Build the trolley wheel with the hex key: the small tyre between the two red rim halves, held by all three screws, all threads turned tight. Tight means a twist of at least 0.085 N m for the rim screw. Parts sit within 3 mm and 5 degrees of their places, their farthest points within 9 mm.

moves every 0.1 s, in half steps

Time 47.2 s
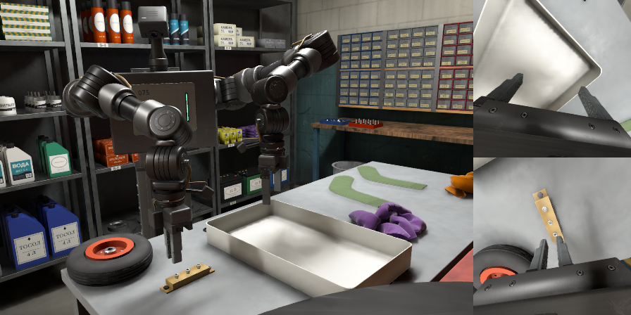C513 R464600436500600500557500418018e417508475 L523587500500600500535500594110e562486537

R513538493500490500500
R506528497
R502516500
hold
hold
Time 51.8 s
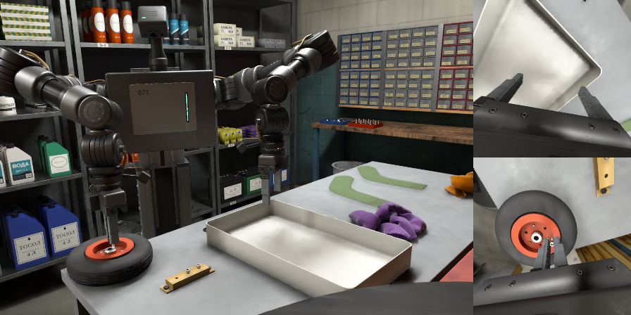C513 R423593450500600500559499419008e373496466 L523587500500600500535500594110e562486537

R433510523
R456516515
R477524510
R489528505
R496524502
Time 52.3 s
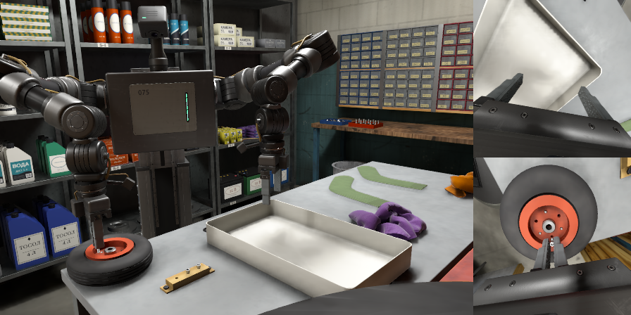C513 R415599453500600500559500419008e363498466 L523587500500600500535500594110e562486537

R498516500
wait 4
R500500500
hold
hold
R500502500
R502504502
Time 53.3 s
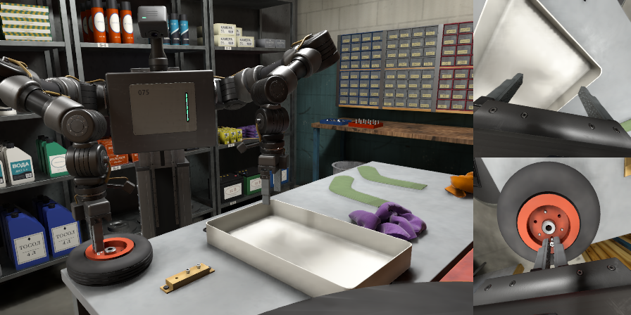C513 R415600453500600500559500419008e363500465 L523587500500600500535500594110e562486537

R502506502
R500508502
R500508500
R500506500
hold
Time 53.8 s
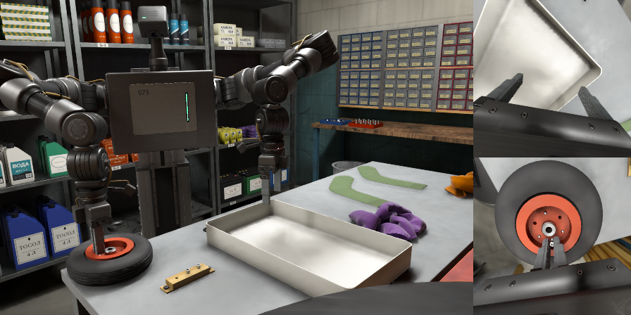C513 R415602453500600500559500419008e364501465 L523587500500600500535500594110e562486537

hold
hold
R500502500
R500504500
R500508500
R500510500
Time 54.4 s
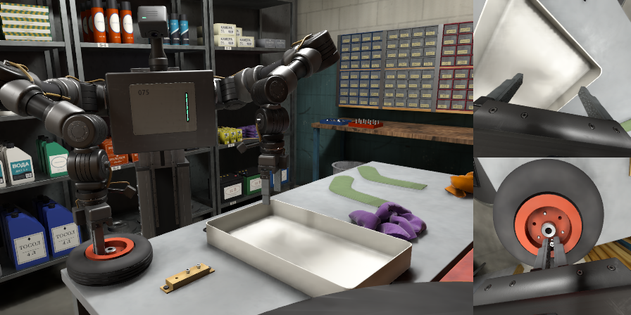C513 R415603453500600500559500419008e364502465 L523587500500600500535500594110e562486537

R500510502
R500508502500500498505
hold
hold
hold
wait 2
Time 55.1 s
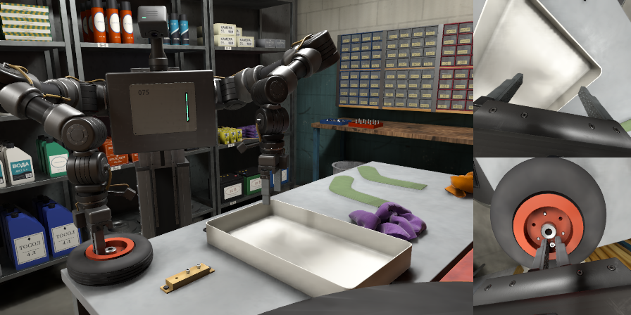C513 R415604453501600500559500419013e364503465 L523587500500600500535500594110e562486537

R500494500
R500486500
R502472498
R504464498500504500505
R512466497500510500500
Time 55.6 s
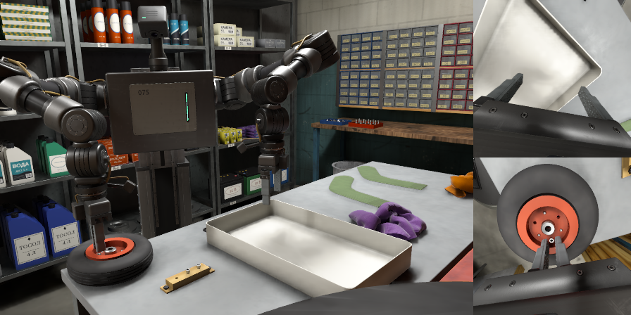C513 R416599453501600500558500418013e363500465 L523587500500600500535500594110e562486537

R521476496500516502500
R533486494500522502500
R541494490500528500500
R547500489500534500500
R552500488500538500500
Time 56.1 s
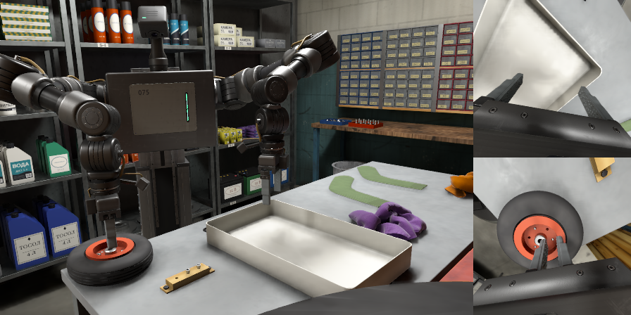C513 R425596451500600500537500407018e371499465 L523587500500600500535500594110e562486537

R554500488500538500500
R554500488500540500500
R554500488500540500500
R554500488498540500500
R554498486498538500500
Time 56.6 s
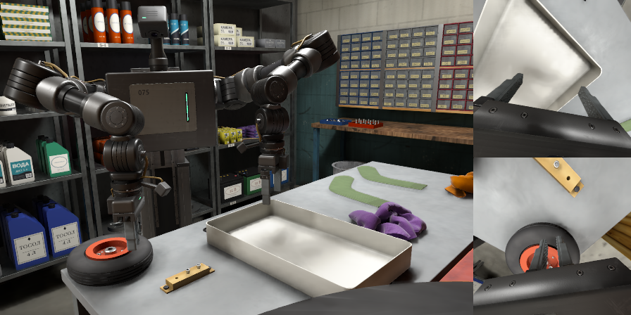C513 R439596447500600500502500400018e384503465 L523587500500600500535500594110e562486537

R552500488500538500500
R554500488500538498500
R554500488500540500500
R554498486498538500500
R554500488498538500500
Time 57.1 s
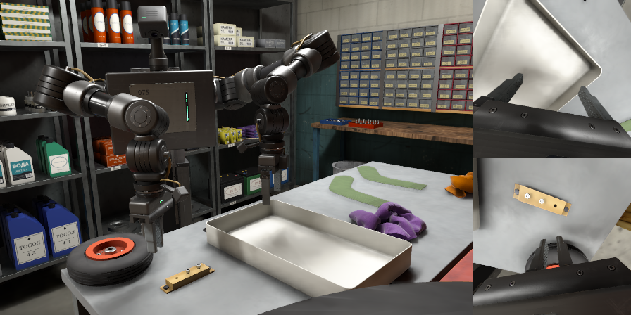C513 R453596444500600500469500405018e398506468 L523587500500600500535500594110e562486537

R552500488500538500500
R552500486500540500500
R552500486500538500500
R549504489500534500500
R541512490498530500500
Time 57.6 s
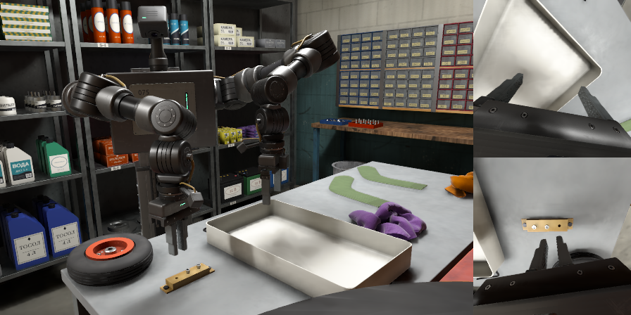C513 R466597441500600500440500420018e416511474 L523587500500600500535500594110e562486537

R533524492498524500500
R523534494500516500500
R515536496500510500500
R506530499
R502518500
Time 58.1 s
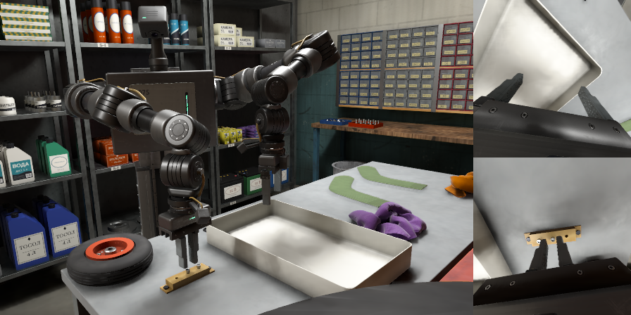C513 R470604440500600500431500428018e426519480 L523587500500600500535500594110e562486537

hold
hold
hold
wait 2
R498502498
R498506498
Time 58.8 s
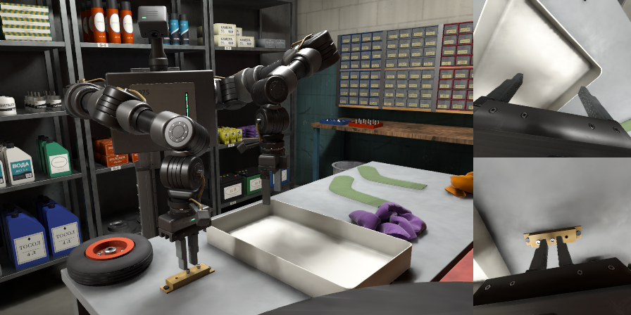C513 R470605440500600500431500427018e426520480 L523587500500600500535500594110e562486537

R500512500
R502516500
R500516500
R500510500
R500504500
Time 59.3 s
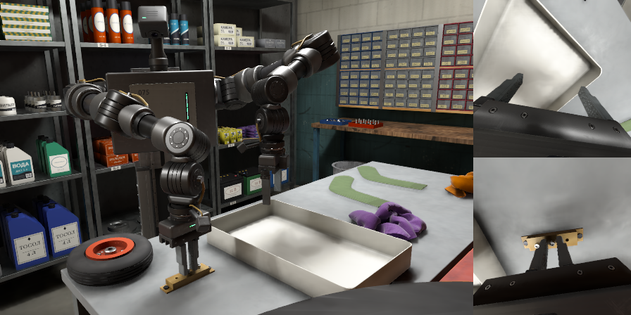C513 R470608439500600500431500427018e427522481 L523587500500600500535500594110e562486537

hold
hold
R500500500498500500489
hold
hold
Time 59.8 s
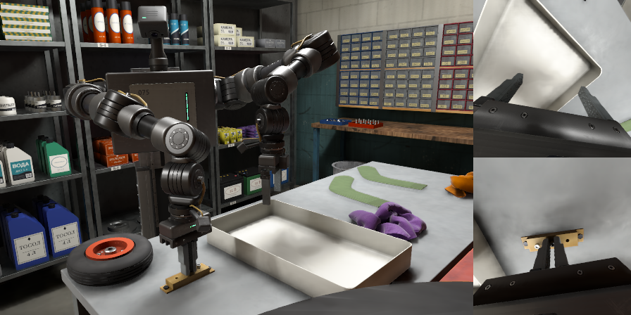C513 R470608439500600499431500427009e427522481 L523587500500600500535500594110e562486537

hold
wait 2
R500494500
R498488500
R498470502500502500500
R494456503
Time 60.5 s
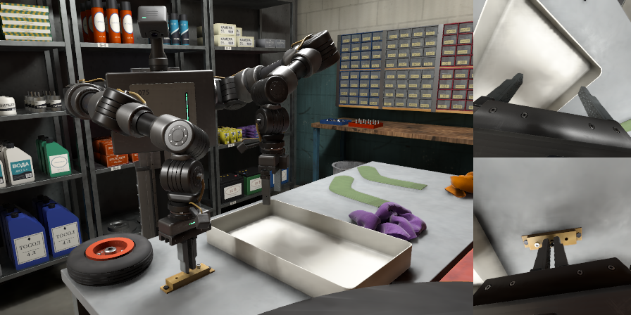C513 R470606439500600499431500428009e426520480 L523587500500600500535500594110e562486537

R483442508500506498500e455442471
R468442517502512498500e432434462 Le500500500
R447452522502520500500e412436458
R430474533502526500500e402450461
R420482535500532500500e393460462
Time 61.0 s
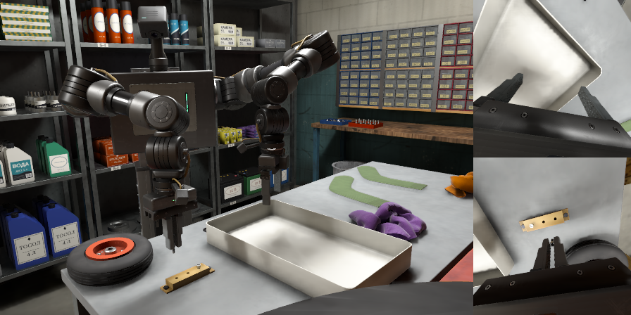C513 R460594444501600499422500437009e408506471 L523587500500600500535500594110e562486537

R409496544502536500500e389482466
R404500546502538500500e390482474
R402502546502538500500e397476485
R405500544502538500500
R407500544502538500500
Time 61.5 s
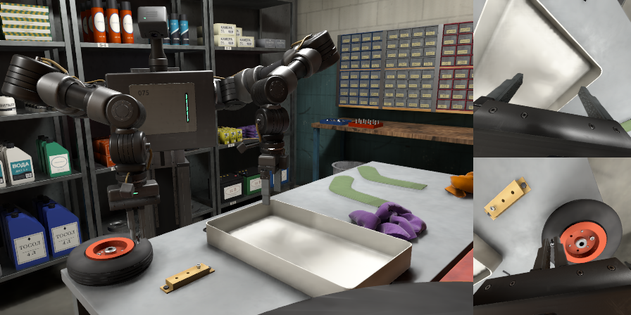C513 R437593455501600499406500466009e381500465 L523587500500600500535500594110e562486537

R417502539502534500500
R428504532502528500500
R449510525500520500500
R466518516500514502500
R483526510502508502500
